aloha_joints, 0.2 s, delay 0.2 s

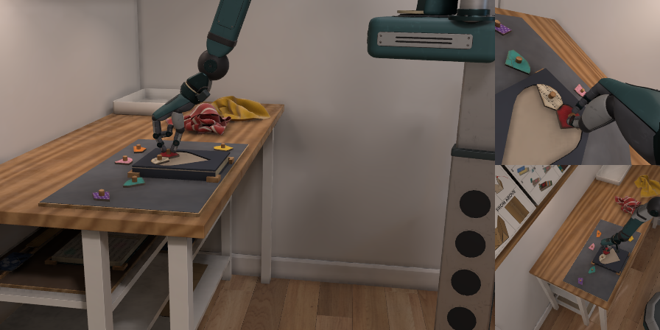R joints -17 67 93 -17 -1, 625 192 856, 0 -1 -100, 95 31 0, 1, tips 15 36 124, 16 59 125, 7 44 68. Torso joints 803. Camera -166 1413 1207, 41 -87 -26, -90 -43 1
[-0.303, 1.169, 1.624, -0.296, -0.020, 0.01, 0.015, 0.036, 0.124, 0.016, 0.059, 0.125, 0.007, 0.044, 0.068, 0.803]

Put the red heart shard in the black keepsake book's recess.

[-0.304, 1.175, 1.614, -0.293, -0.019, 0.01, 0.015, 0.034, 0.124, 0.016, 0.060, 0.125, 0.006, 0.044, 0.068, 0.803]
